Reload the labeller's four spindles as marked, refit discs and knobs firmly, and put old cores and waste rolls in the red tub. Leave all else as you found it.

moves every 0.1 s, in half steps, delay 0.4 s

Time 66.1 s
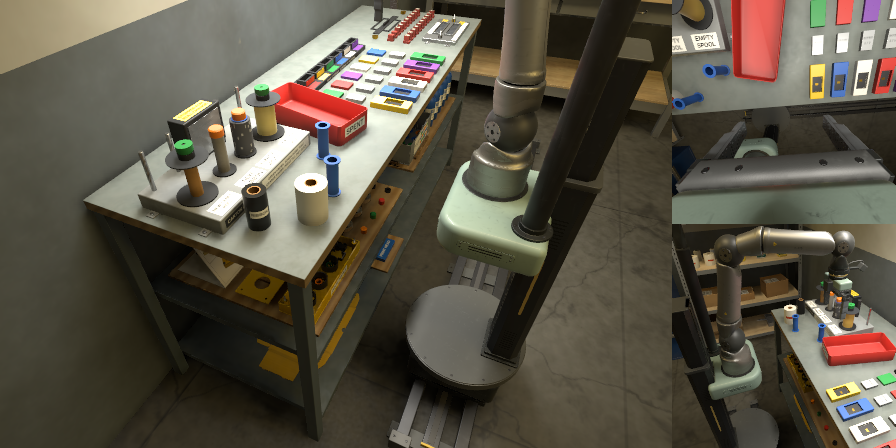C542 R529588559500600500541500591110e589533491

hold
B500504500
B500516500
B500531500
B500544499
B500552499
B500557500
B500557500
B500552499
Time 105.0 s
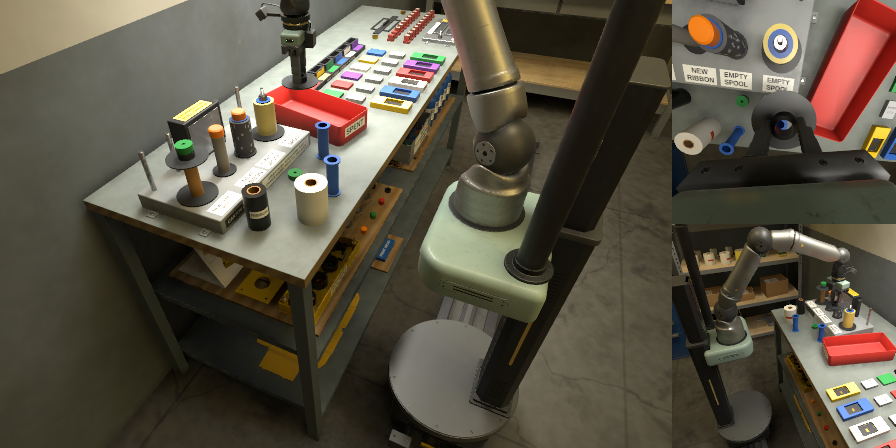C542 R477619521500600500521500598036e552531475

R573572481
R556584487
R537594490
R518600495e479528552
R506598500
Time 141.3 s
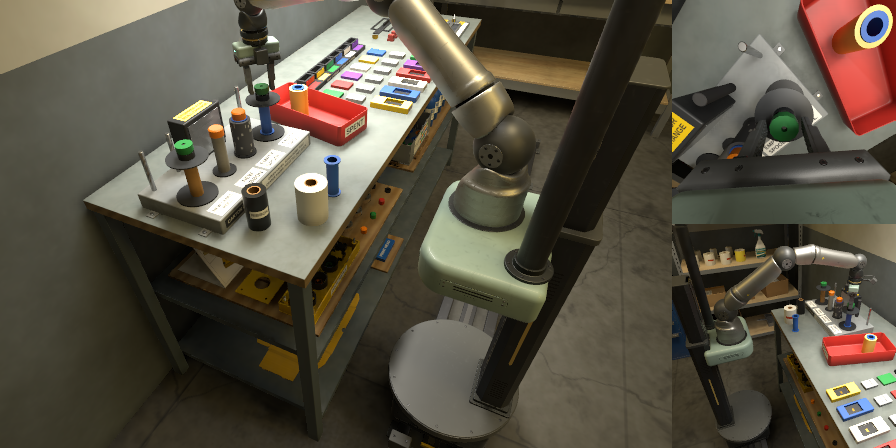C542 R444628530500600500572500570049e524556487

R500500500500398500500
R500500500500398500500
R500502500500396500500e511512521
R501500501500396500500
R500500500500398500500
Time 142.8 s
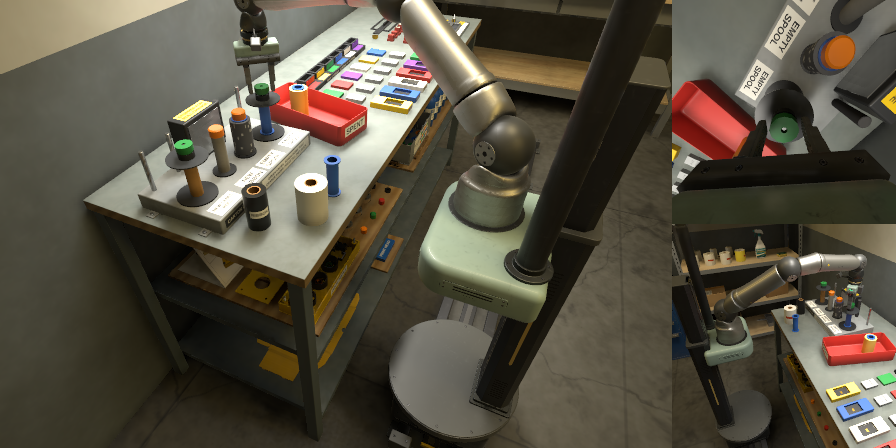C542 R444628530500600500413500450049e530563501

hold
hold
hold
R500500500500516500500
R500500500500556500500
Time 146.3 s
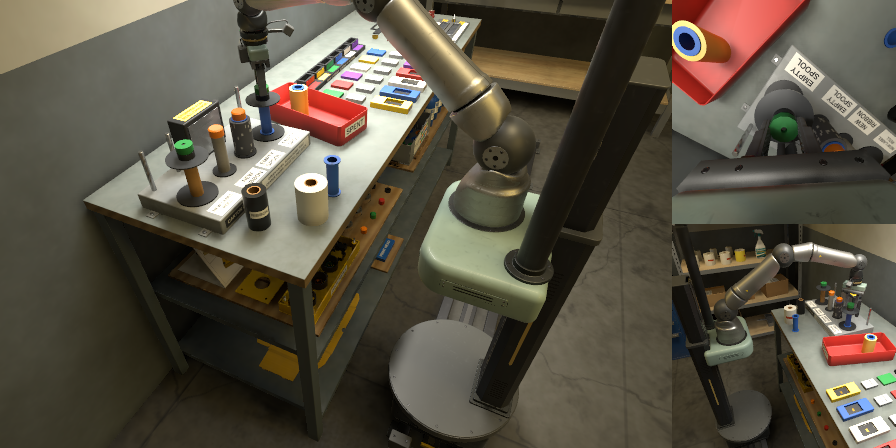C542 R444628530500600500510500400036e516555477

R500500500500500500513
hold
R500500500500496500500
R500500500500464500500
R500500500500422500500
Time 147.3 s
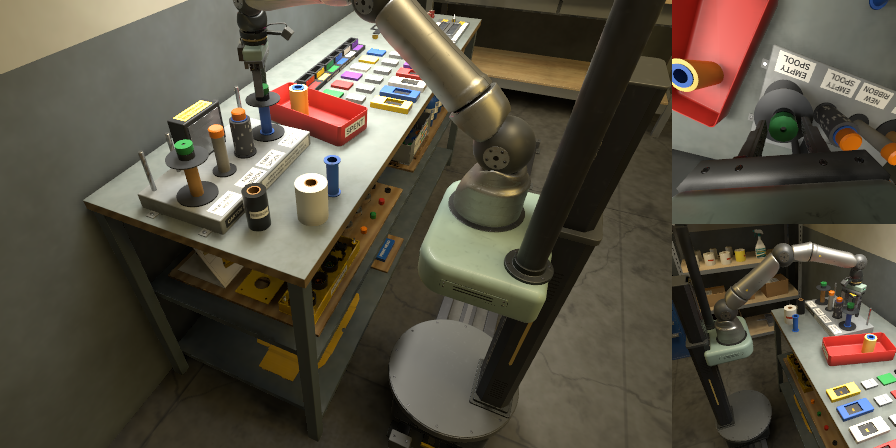C542 R444628530500600500518500402049e517555478

R500500500500398500500
R500500500500396500500
R500500500500396500500e515502522
R500500500500398500500
R501502501500398500500
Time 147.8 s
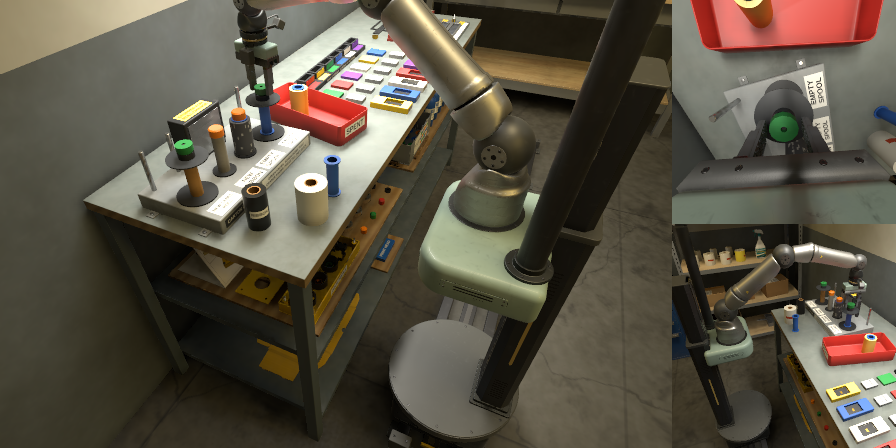C542 R444628530500600500592500460049e520555482

R500502500500398500500
R500500500500398500500
R500498500500398500500
R500500500500398500500
R500500500500398500500
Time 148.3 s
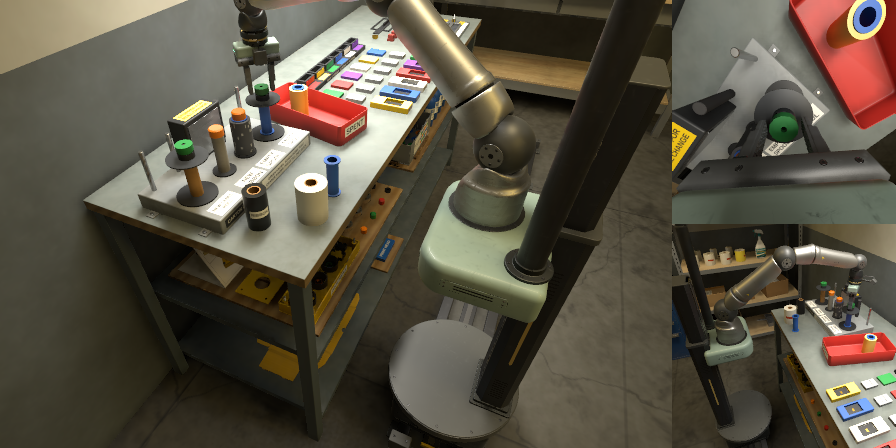C542 R444628530500600500584500554049e523556487

R500500500500398500500
R500500500500396500500e511512521
R500500500500396500500
R500500500500398500500
R499500499500398500500
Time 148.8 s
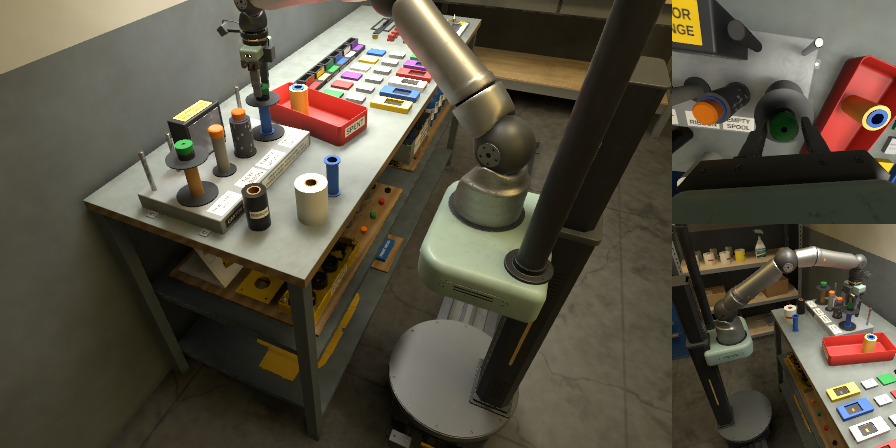C542 R444628530500600500502500600049e526557491

R500502500500398500500
R500500500501398501500
R500498500501398501500
R500500500500398500500e508514521
R500502500500398500500
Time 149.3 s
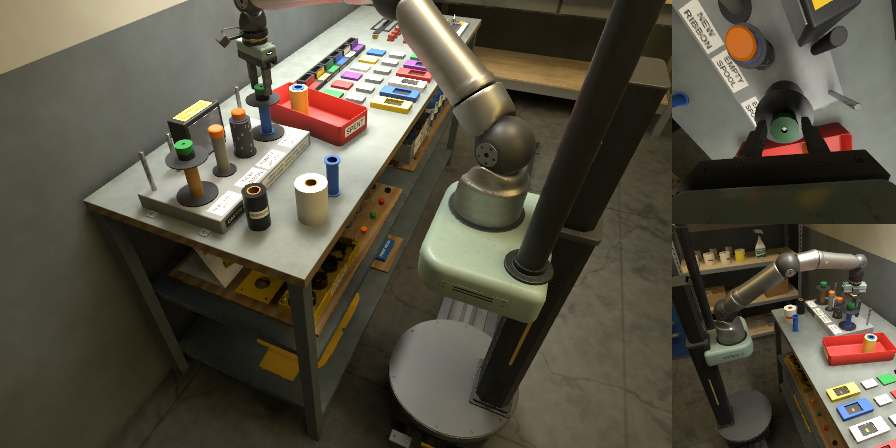C542 R444628530500600500418500557049e528560496

R500500500500400500500
R501500499500432500500
R500502500500474500500
hold
R499498499500500500477
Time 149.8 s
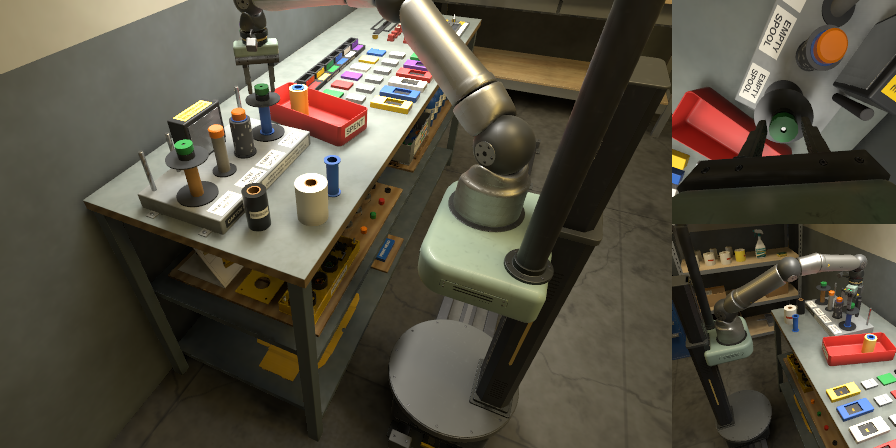C542 R444628530500600500407500464049e530563500

hold
hold
hold
R500500500500504500500
R500500500500536500500
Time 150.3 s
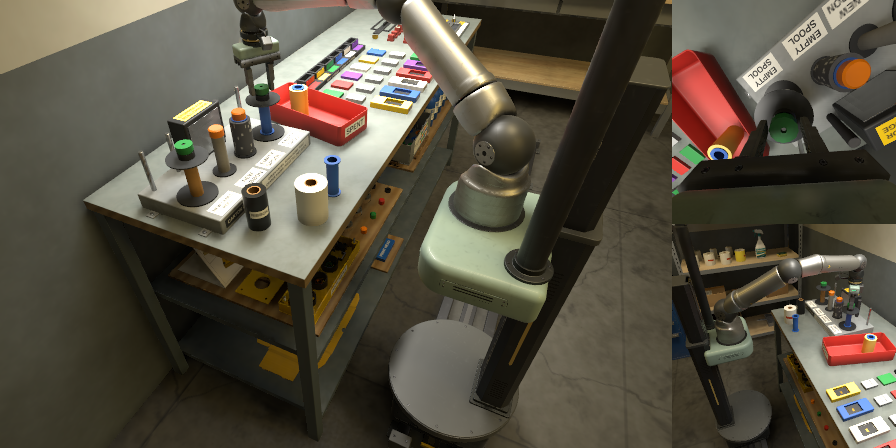C542 R445628530500600500417500445036e530563501

R500500500500576500500
R500500500500598500500
R500500500500602500500
R500500500500602500500e497492489
R500500500500602500500
R500500500500604500500
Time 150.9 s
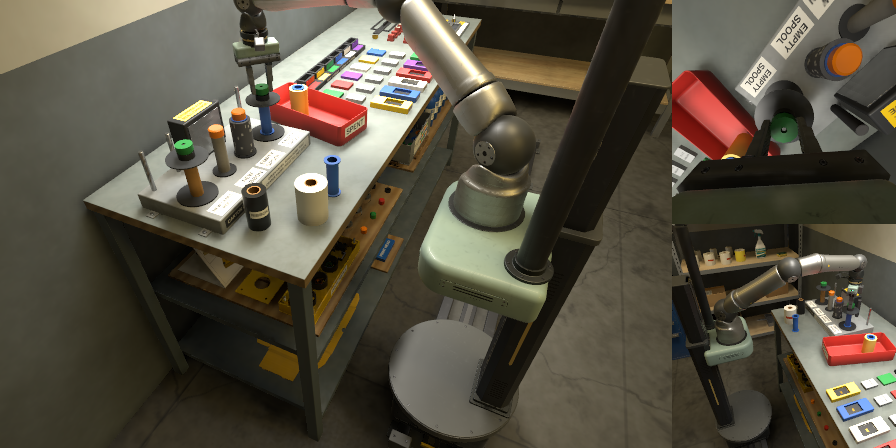C542 R444628530500600500402500480036e529562498

R500500500500604500500
R500500500500602500500
R501500499500602500500
R501500499500604500500
R501500499500604500500
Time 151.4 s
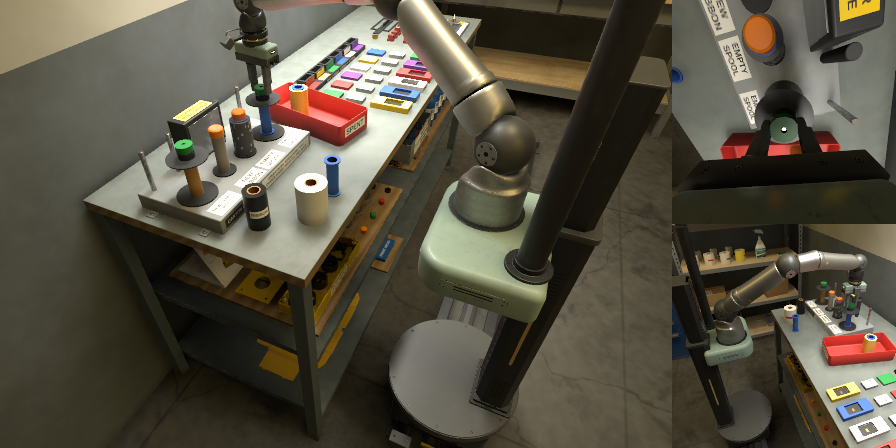C542 R444628530500600500429500571036e527559494

R501500499500602500500
R501500499500602500500e494496489
R501500499500602500500
R501500499500602500500
R501500499500604500500
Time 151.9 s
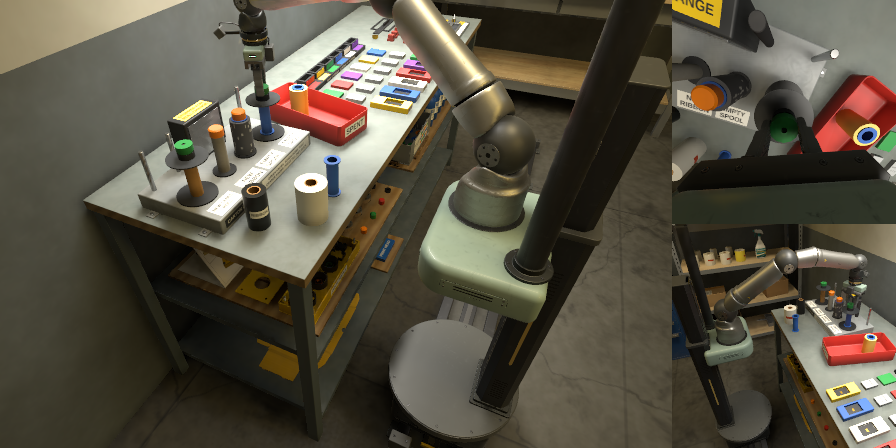C542 R444628530500600500529500596036e524557489

R501500499500604500500
R500500497500602500500
R500500497500602500500
R500500497500602500500
R500500497500602500500
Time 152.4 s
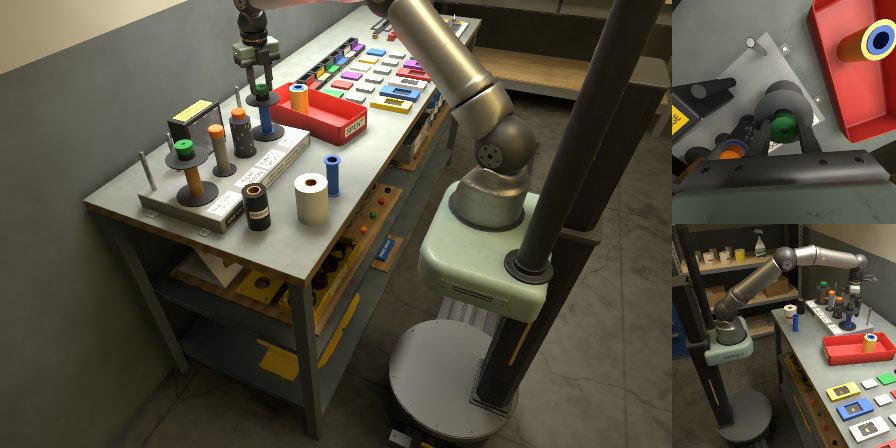C542 R444628530500600500592500538036e522556485

R500500497500604500500
R500500497500604500500e493498487
R500500497500602500500
R499500499500602500500
R499500499500602500500
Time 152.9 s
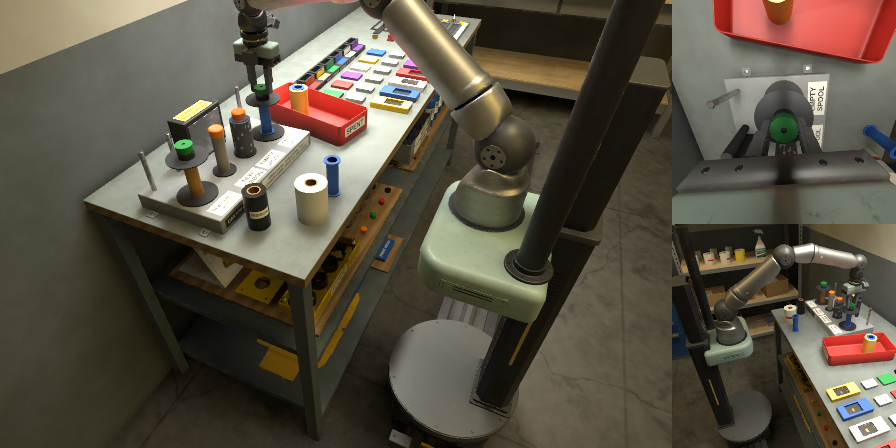C542 R444628530500600500583500445036e519555480

R499500499500600500500
R499500499500568500500
R499500499500526500500
hold
hold
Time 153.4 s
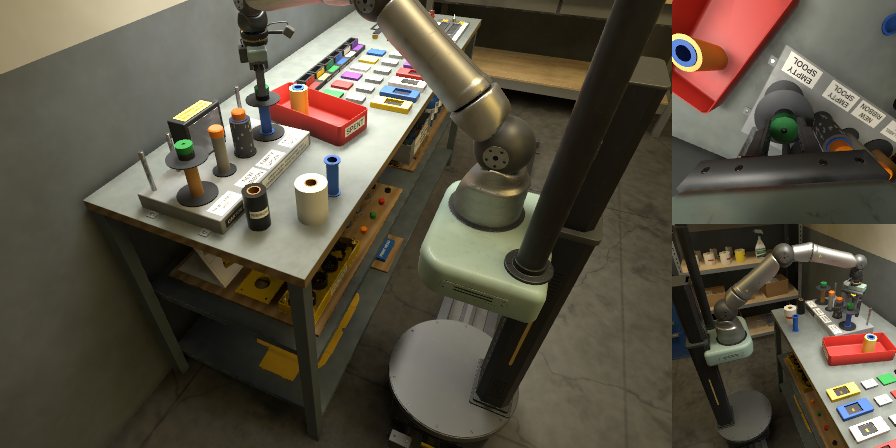C542 R445628530500600500500500400036e516555476

R499500499500498500513
hold
hold
hold
R501500501500484500500
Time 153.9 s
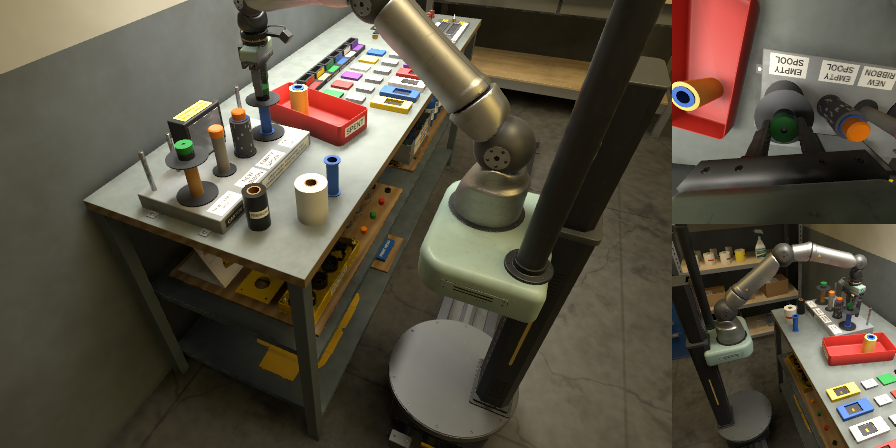C542 R445628530500600500479500402036e515555475

R500500500500444500500
R500500500500410500500
R501500501500398500500
R500500500500398500500
R500500500500398500500
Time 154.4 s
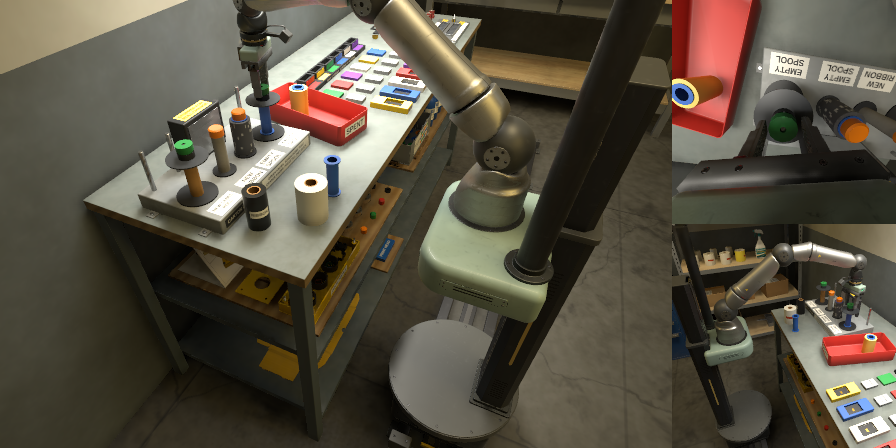C542 R444628530500600500490500400049e516555476

R500500500500398500500e516500524
R500500500500398500500
R499500501500398500500
R499500499500396500500
R500500500500396500500
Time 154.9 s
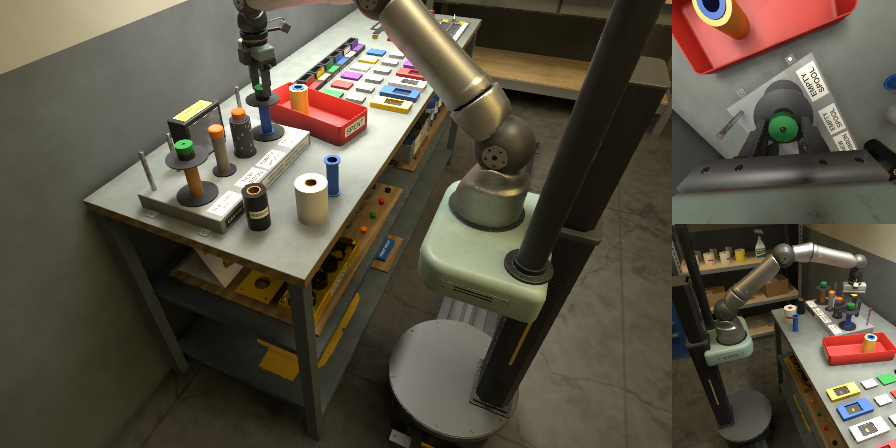C542 R444628530500600500576500435049e519555481

R500500500500398500500
R500502500499398499500
R500500500499398499500
R501500501500398500500
R500500500500398500500
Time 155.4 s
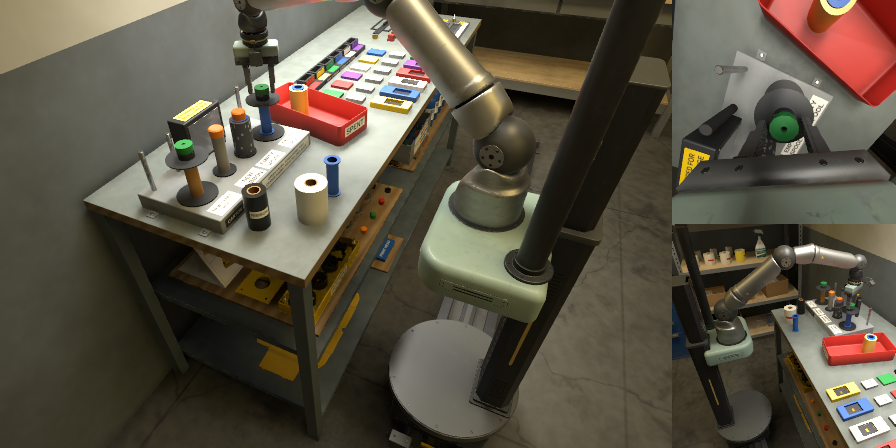C542 R444628530500600500596500528049e522555485

R500500500500398500500
R500500500500398500500e513506521
R501500499500398500500
R500502500500396500500
R500500500500396500500
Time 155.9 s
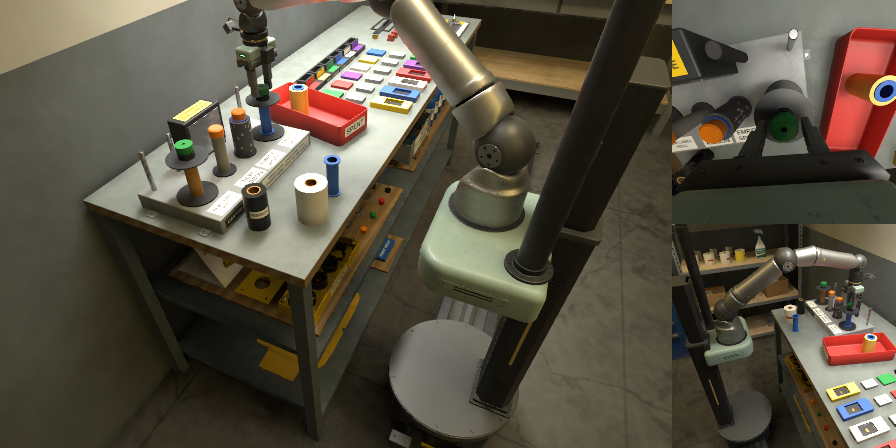C542 R444628530500600500531500595049e525557490

R500498500500398500500
R500500500500398500500
R500502500500398500500
R500500500500398500500e511514521
R500500500500398500500
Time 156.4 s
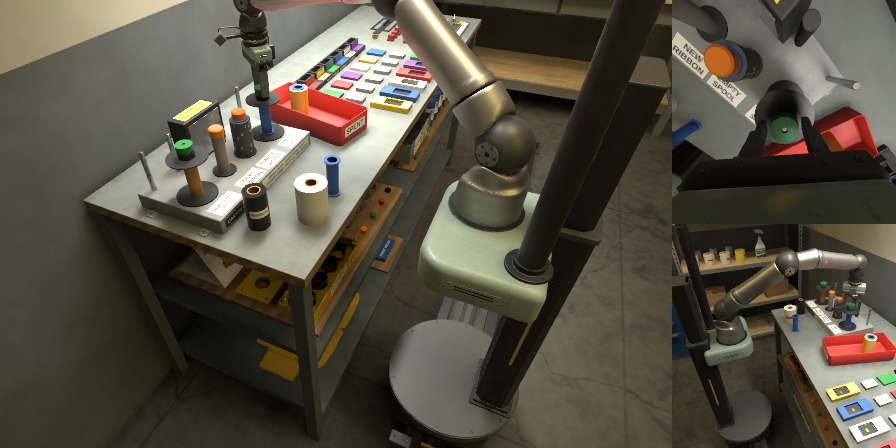C542 R444628530500600500438500578049e527559495

R500502500500398500500
R500500500500396500500
R500500500500412500500
R499500501499454501500
hold
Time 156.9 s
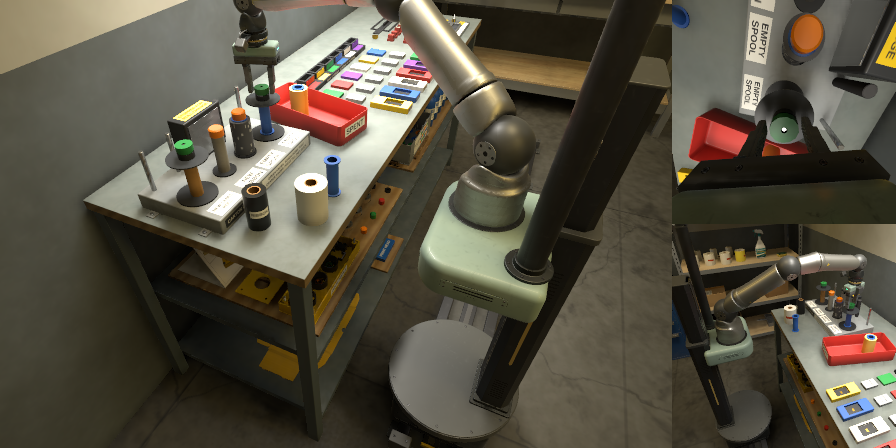C542 R444628530500600500400500492049e529562499

R500500500
R500500500500500500477
hold
hold
hold
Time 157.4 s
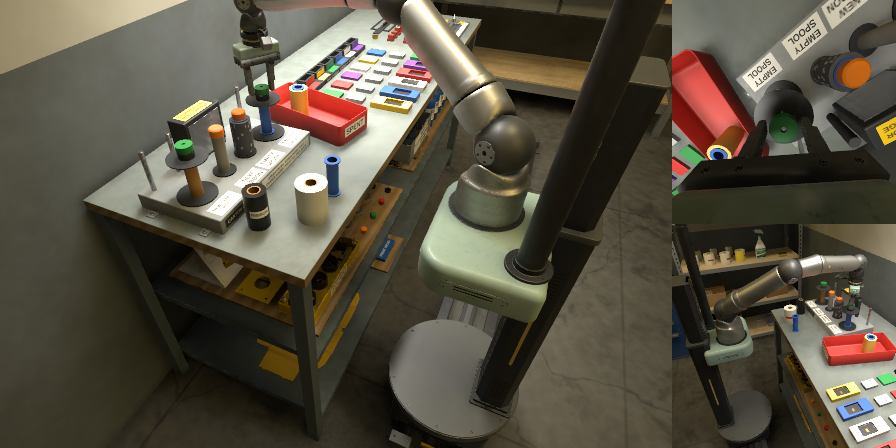C542 R444628530500600500416499445049e530564501

R500500500500516500500
R500500500500556500500
R500500500500588500500
R500500500500598500500
R500500500500600500500e495492487
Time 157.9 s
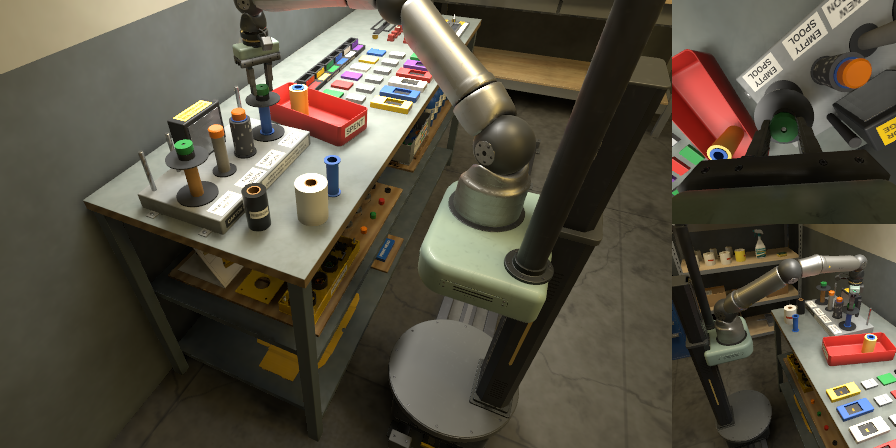C542 R444628530500600500416500446036e530564501

R500500500500600500500
R500500500500600500500
R500500500500602500500
R500500500500602500500
R500500500499600499500
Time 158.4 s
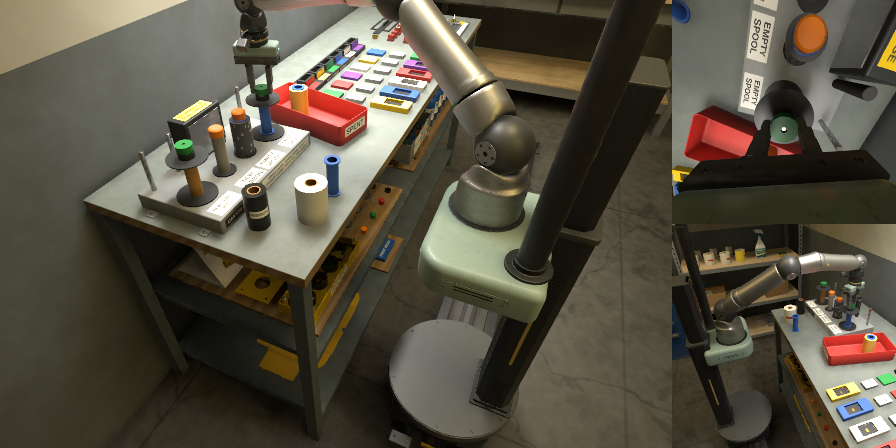C542 R444628530499600500404499527036e529561497

R501500499499600499500
R501500499500600500500
R501500499499600499500e493496490
R501500499499600499500
R501500499500600500500
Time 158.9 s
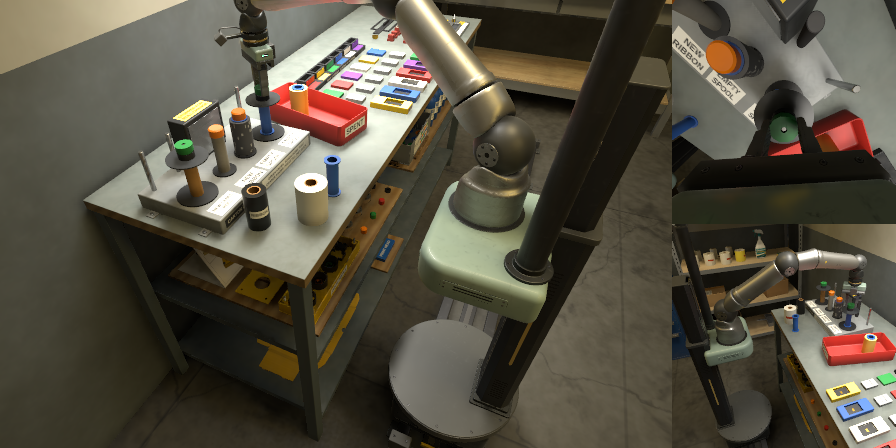C542 R444628530500600500467500594036e526558492

R501500499500600500500
R501500499499602501500
R501500499499602501500
R500500497499592501500
R500500497499570501500
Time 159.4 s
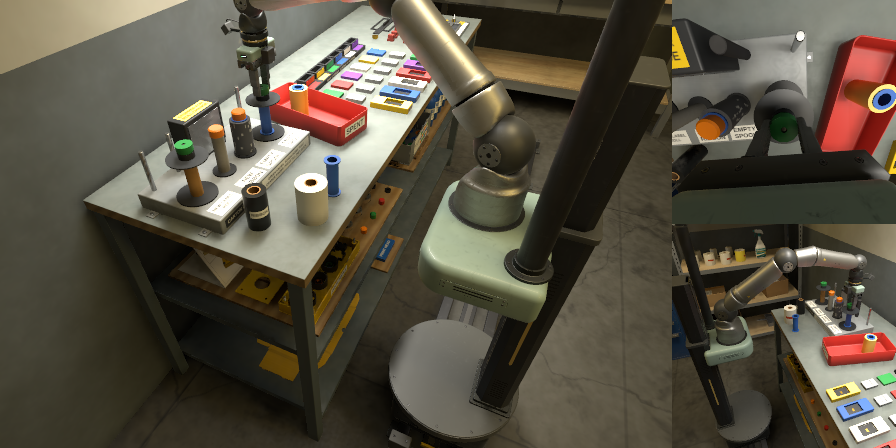C542 R444628530500600501558500581036e523556488

R500500497499552501500
R501500499499548501500
R500500500499540501500
R499500499500524500500
hold
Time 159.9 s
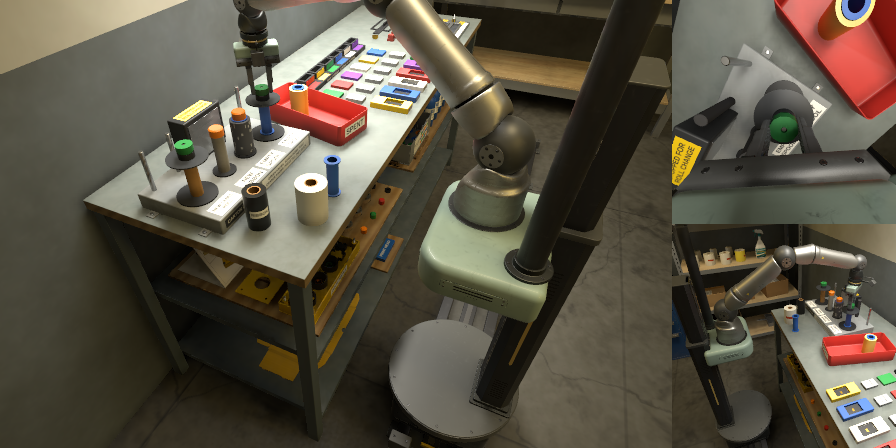C542 R444629530500600500599500514036e521555484

hold
R500500500500506500518
hold
R500500500500506500500
hold
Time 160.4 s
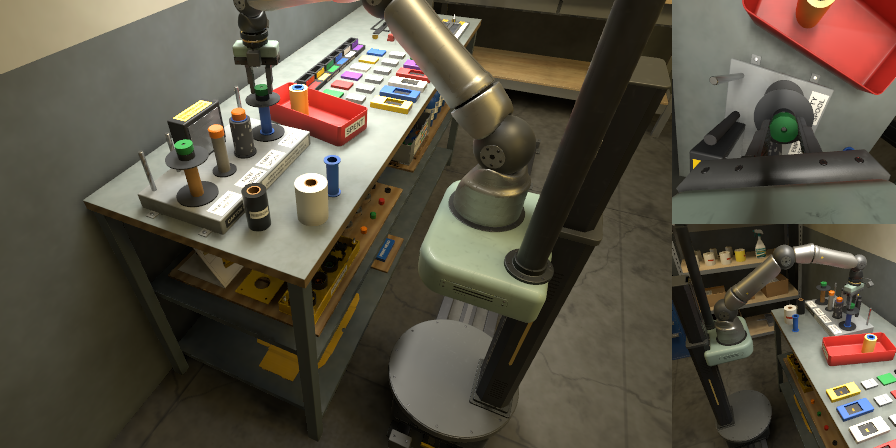C542 R444629530500600500600500494036e520555483

hold
R500488500
R500474500
R498454493500488500500
R492438485500474500504
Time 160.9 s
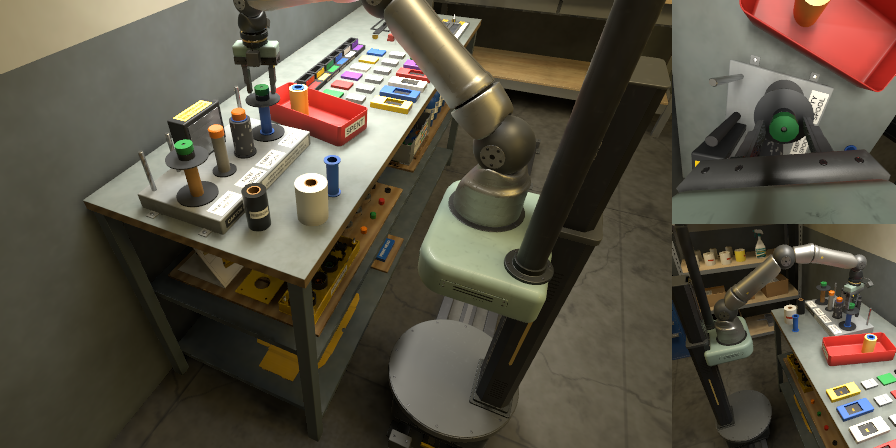C542 R444628530500600500600500491054e520555483

R486440468500468500500
R480454451499466499500
R473476439499466499500e495494485
R468494434500466500500e494494483
R471514434500466500500e491496480
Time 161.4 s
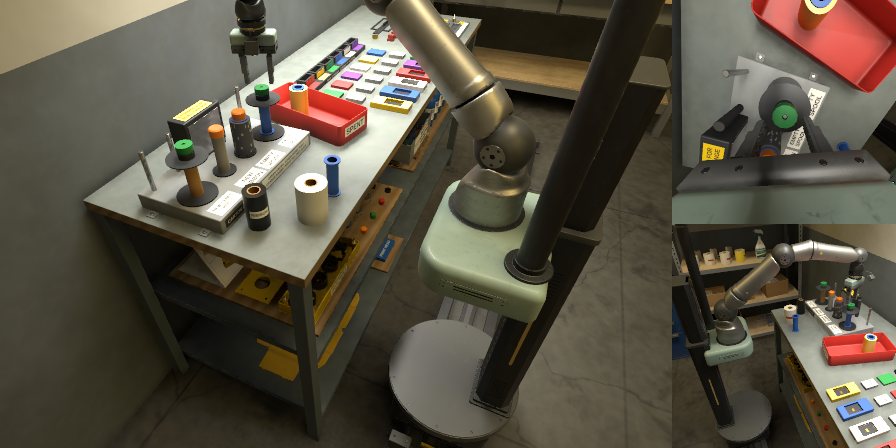C542 R443617527500600501600500504058e521553480

R471530437500466500500
R476548450500466500500
R483560465500466500500
R492562479500466500500
R497558492500466500500
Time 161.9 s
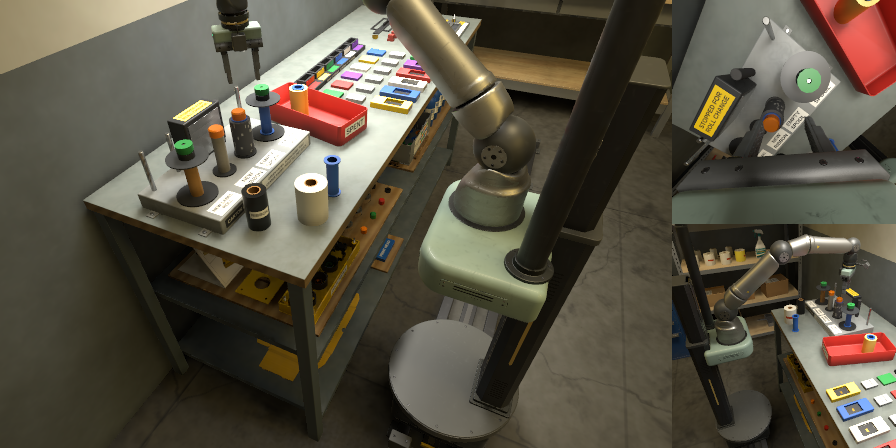C542 R436615510500600500593500536058e519552475

R500544500499476501500
R500528500499490501500
R500512500500498500500
hold
hold
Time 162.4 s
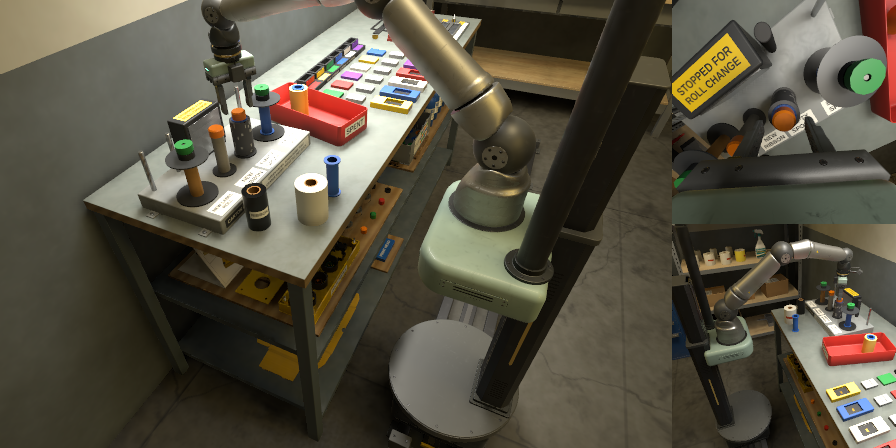C542 R433631504500600500576500565058e517554476

R500500500500500500466
R500500500
hold
hold
hold
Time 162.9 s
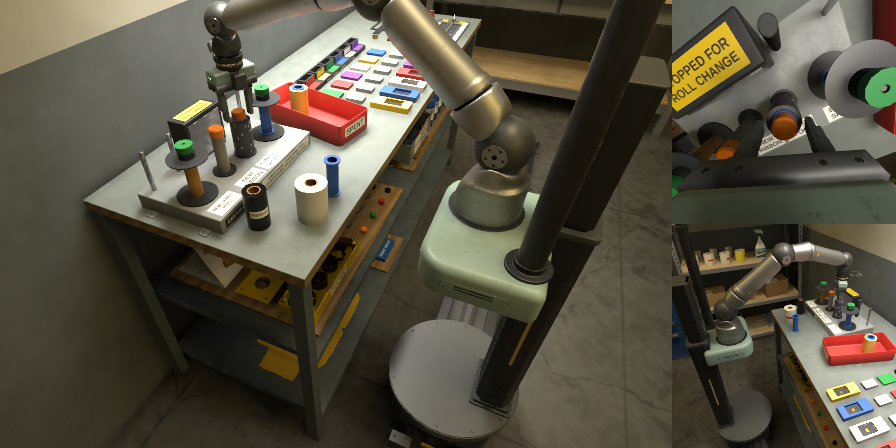C542 R433633504500600500576500565053e517555476

hold
R500494500
R500486500
R500478500
R500470500
R501480499
R499488499
R500492500
